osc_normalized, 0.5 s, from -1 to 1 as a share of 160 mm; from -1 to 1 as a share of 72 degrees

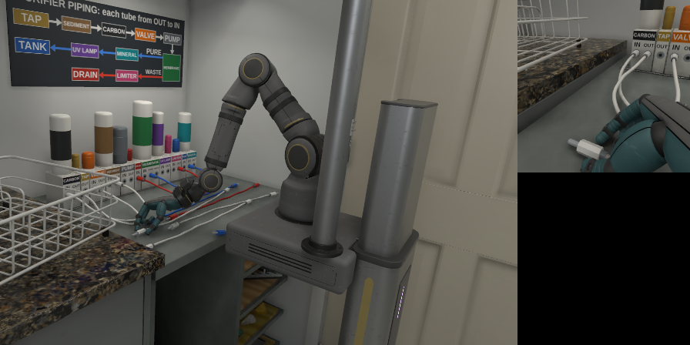R 397 234 13, -8 70 -71, 99 11 0, 11, tips 12 22 104, 13 56 105, 6 36 62. Base. Camera -332 924 447, 49 -84 -26, -85 -52 9

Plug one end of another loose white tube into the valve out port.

[0.002, 0.009, -0.012, 0.000, 0.000, 0.000, 0.88, -0.002, 0.029, 0.000, 0.001, -0.035, 0.000, 0.000, 0.000, 0.000, 0.000, 0.000, 0.000]
